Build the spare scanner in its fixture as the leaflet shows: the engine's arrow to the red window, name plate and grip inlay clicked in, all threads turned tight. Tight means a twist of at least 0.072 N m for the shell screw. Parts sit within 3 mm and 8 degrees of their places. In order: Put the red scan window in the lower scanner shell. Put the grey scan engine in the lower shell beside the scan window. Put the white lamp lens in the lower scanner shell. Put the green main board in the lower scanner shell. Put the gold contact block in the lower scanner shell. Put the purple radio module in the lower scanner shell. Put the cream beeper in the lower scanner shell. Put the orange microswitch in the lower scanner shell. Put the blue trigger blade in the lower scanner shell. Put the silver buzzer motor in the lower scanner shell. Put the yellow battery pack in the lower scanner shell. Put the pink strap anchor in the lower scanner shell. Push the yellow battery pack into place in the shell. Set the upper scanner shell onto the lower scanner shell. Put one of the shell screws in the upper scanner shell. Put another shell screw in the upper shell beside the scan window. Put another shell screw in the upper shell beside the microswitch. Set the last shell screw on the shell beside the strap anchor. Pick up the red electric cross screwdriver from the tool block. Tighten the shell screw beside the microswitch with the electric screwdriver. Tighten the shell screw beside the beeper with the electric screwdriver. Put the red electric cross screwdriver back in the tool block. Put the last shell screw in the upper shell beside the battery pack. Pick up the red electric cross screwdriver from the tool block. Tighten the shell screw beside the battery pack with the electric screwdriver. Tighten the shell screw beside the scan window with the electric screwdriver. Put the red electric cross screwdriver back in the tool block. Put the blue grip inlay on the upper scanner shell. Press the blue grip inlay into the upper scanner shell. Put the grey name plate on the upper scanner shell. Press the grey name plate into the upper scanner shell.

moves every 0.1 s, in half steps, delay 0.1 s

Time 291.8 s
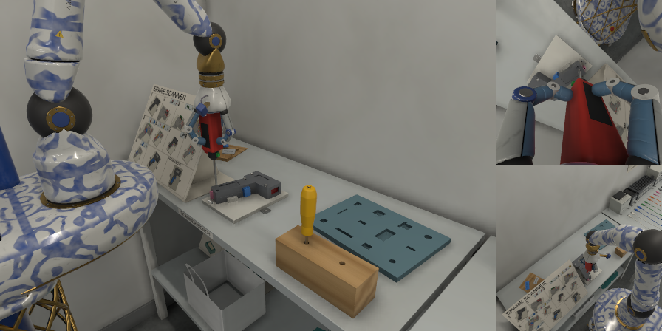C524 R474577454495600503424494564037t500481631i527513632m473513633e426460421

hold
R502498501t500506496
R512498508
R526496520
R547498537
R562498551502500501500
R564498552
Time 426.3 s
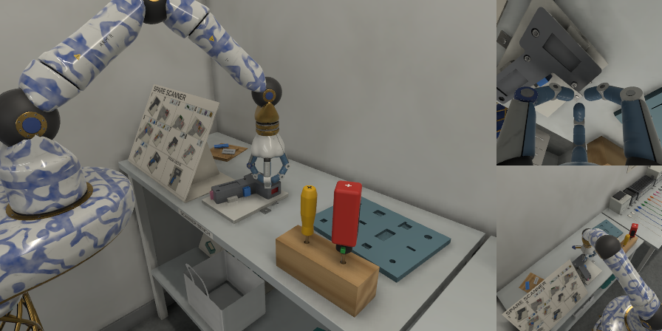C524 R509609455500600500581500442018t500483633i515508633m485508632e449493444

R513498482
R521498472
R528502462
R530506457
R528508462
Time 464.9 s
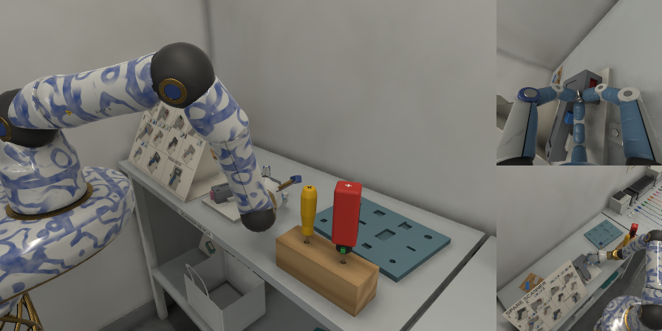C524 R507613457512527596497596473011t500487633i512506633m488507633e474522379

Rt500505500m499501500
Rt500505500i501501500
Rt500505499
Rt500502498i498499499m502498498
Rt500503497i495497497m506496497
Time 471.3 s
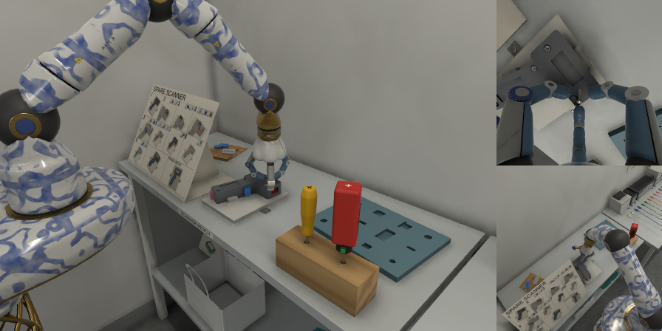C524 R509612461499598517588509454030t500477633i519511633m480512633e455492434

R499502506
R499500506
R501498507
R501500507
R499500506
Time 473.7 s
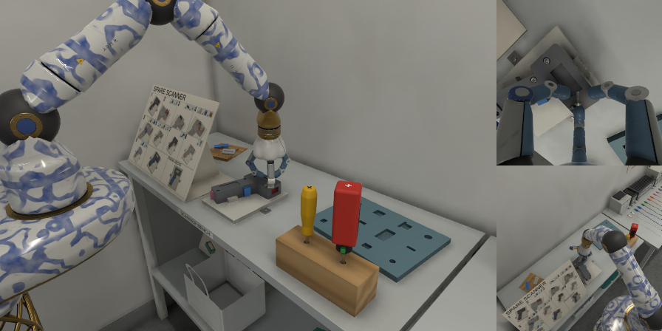C524 R510611465499598517589509455030t500477633i519511633m480512633e454493436

R498498490481474497500
R498500490478468496500
R501502489478470496500
R499502493486482497500
hold
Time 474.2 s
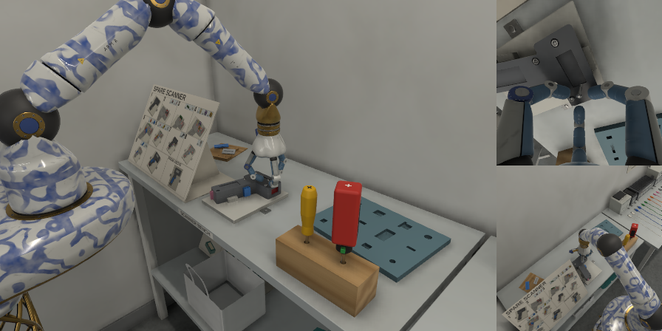C524 R510611462499600502597501475030t500477633i519511633m480512633e452495442

R500500500498498499500
hold
R500500500t500504500i497498500m503498500
Rt500506500i495497500m504497500
Rt500506500m504497500
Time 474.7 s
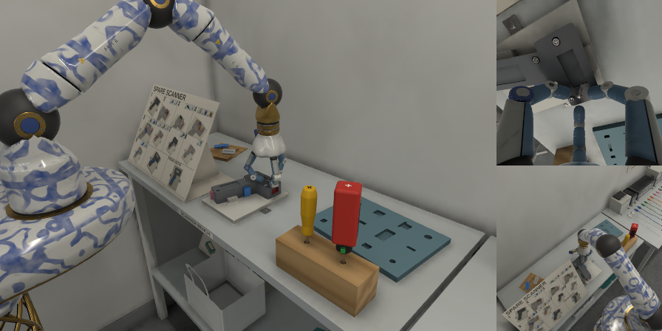C524 R510611462500600500597500477025t500480633i517510633m482510633e452495443

Rt500504500i496498500m505497500
Rt500501499i496498498m504498498
Rt500506496i490494494m509495494
Rt500500499i498499499m502499499
Rt500504498i495497497m506497497
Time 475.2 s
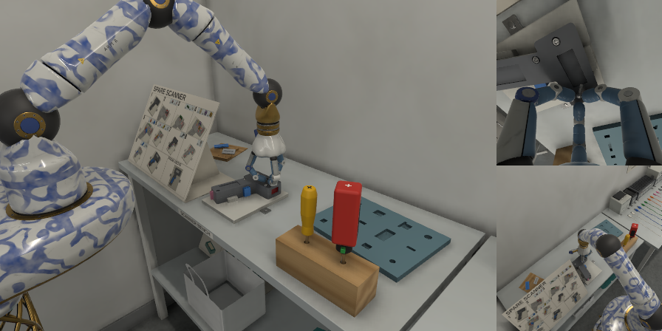C524 R510611462500600500597500477008t500486630i509505630m490506629e452495443

Rt500498502i505503503m497502503
Rt500499502
hold
Ri502501501
hold
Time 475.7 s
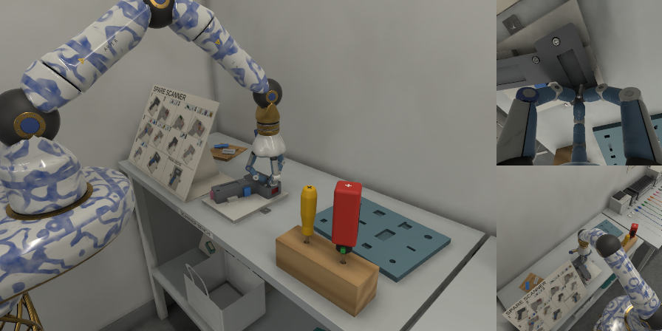C524 R510611462500600500597500477014t500485633i513508632m487507632e452495443

hold
R500502500
R500506500
R500508500
R498508499
hold
R500500500
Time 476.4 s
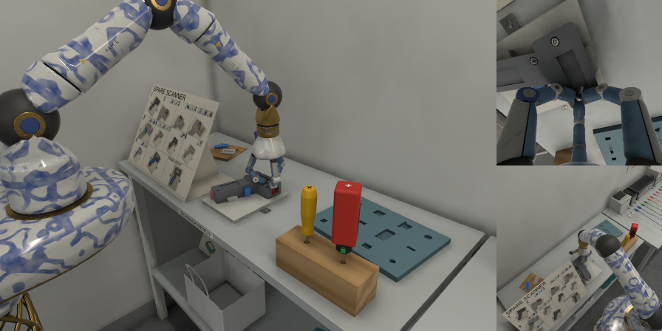C524 R509613462500600500597500477014t500485632i513508632m487507632e452496443

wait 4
R502500501
hold
hold
hold
Rt500505500i496498500m504498500
hold
Rt500505500i496498500
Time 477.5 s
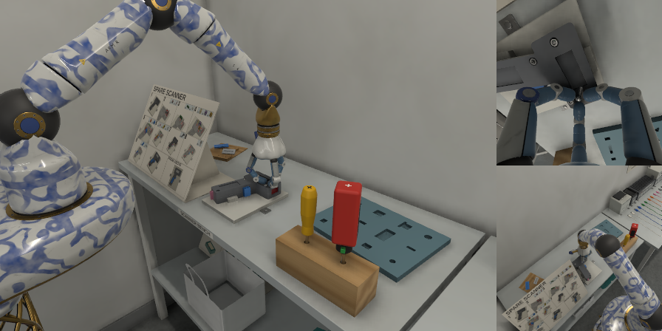C524 R510613462500600500597500477014t500485633i513508632m487507632e452496443

Rt500505500i496497500m504498500
Rt500505500i496497500m504498500
Rt500505500i496497500m504498500
Rt500504500i495497500m504497500
Rt500501499i498499499m502499499
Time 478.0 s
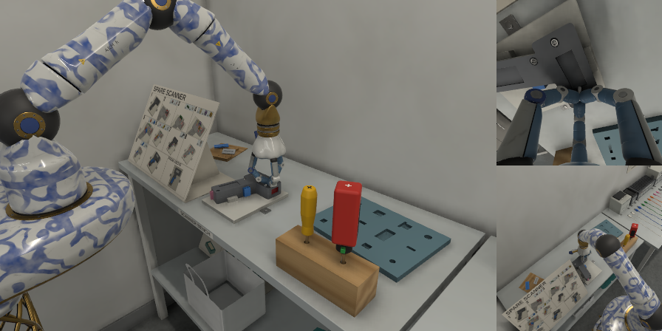C524 R510613462500600500597500477001t500493633i508504633m492505633e452496443

Rt500504497i494497496m505497496
Rt500505497i494497495m506496495
R501500498
R501498498
R500492500
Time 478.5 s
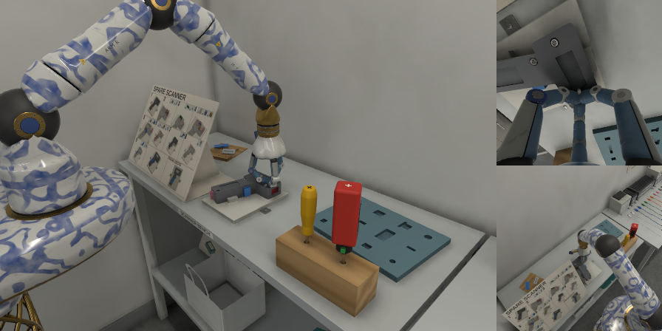C524 R510613462500600500597500477000t500495632i506503632m494504633e452496443

R500488500
R500488500
R500486500
R500488500
hold
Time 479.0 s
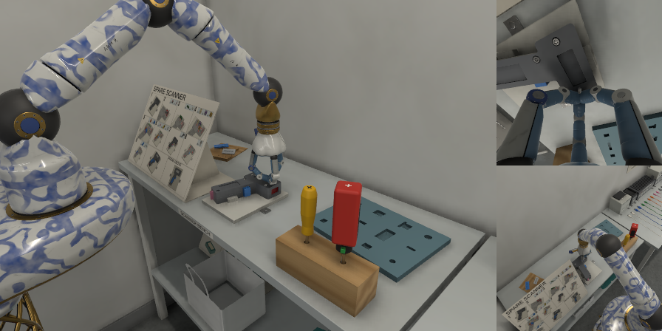C524 R510610462500600500597500477000t500495633i507503633m493504633e451494443

hold
hold
Rt500503498i494498497m506498497
hold
hold
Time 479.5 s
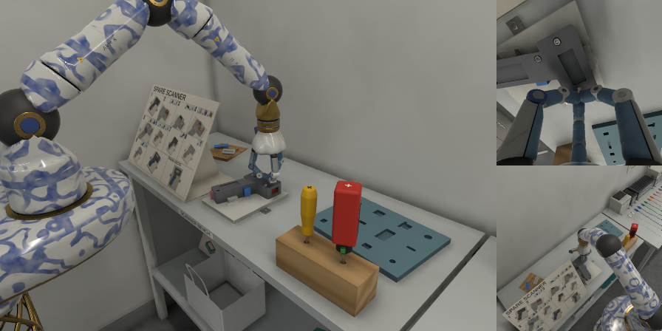C524 R510610462500600500597500477000t500494633i508503633m492504633e451494442

R506504501m506498496
R512506499
R509508500
R503508499
R500508500
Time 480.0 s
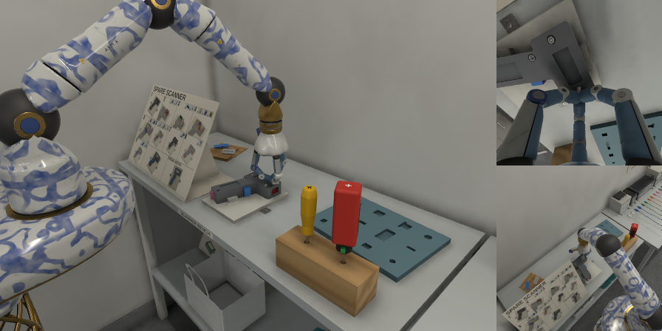C524 R511611462500600500597500477000t500494633i508503634m492505634e452496443

R500506500
hold
hold
hold
hold
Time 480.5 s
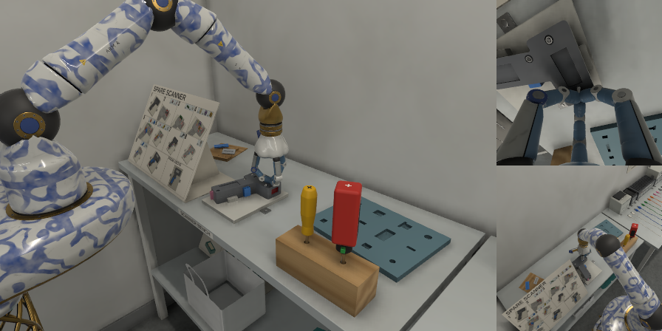C524 R511612462500600500597500477000t500494633i508503634m493505633e453497443

hold
Rt500502499i497499498m503499499
Rt500500501i501499500m499500500
Rt500499500i502500500
Rt500498500i502500500m498501500
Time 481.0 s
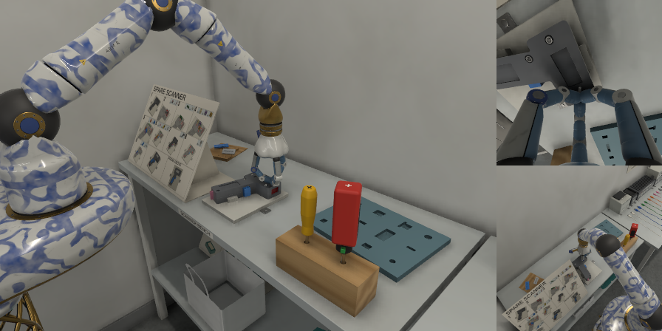C524 R511612462500600500597500477000t500494634i508504634m492505634e453496443

Rt500497500i503501500m498501500
Rt500497500i503501500m497502500
Rt500491499i507504499m493504499
Ri504503499m495502499
Rm497501499
